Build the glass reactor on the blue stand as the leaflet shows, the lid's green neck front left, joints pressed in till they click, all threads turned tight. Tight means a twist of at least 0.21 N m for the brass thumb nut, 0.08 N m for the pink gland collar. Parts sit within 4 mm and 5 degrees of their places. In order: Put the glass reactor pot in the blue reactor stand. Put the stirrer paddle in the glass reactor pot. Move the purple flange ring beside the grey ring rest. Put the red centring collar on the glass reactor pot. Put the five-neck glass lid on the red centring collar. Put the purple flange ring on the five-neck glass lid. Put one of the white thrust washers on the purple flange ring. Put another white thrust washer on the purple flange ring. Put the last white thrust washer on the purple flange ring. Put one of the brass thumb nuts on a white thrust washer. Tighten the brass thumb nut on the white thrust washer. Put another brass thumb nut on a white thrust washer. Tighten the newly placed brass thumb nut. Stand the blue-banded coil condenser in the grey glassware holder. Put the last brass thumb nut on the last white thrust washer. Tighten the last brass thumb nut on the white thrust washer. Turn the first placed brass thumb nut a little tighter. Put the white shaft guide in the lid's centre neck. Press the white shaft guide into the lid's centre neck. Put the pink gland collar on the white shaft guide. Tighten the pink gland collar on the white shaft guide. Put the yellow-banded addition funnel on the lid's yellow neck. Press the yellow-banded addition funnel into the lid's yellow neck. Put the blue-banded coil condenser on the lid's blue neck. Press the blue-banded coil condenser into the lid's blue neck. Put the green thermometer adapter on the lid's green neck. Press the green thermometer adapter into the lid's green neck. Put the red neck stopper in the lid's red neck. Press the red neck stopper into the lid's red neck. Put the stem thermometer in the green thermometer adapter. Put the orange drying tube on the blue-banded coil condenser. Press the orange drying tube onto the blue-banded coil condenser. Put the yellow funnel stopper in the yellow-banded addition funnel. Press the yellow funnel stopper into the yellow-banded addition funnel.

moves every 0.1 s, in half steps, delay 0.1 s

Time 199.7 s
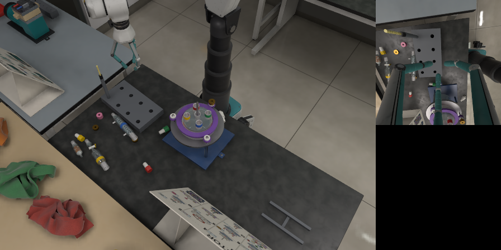C555 R435725484500600501597500524036t500476700i521512699m479512700e401645565

hold
R497502495500492500500
R488506486500480500500
R472516472500460500500
R456524457500440500500
R438534439500416500500
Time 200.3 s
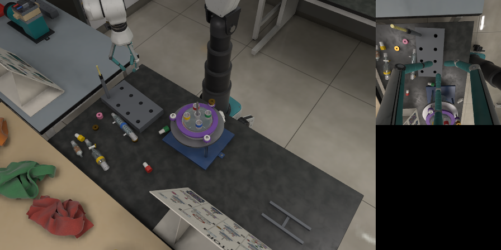C555 R431727480500600501592499540036t500476700i521512699m479512700e401646562

R422542427500398500500
R412548419498386500500
R407552416498380500500
R408550418498380500500
R410552419498382500500
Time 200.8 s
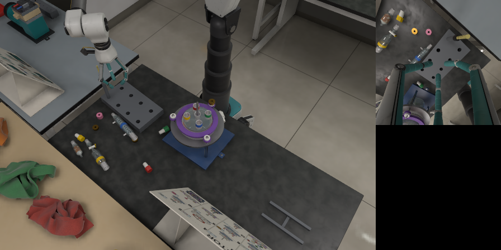C555 R414736465501600501540498591036t500476700i521512699m479512700e403650551

R412562421496384501500
R417578422496386501500
R420598425496392501500
R425608430497398503500
R434608440497410503500
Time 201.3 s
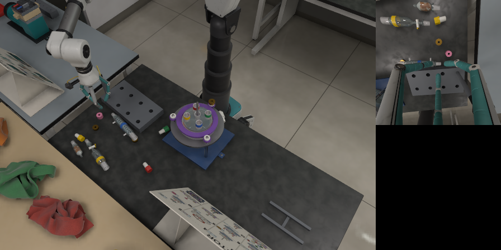C555 R397753450502600501467500594036t500476700i521512699m479512700e408657535

R444596450497424503500
R460578463499444502500
R473558476499462502500
R486542487
R497532495499490502500
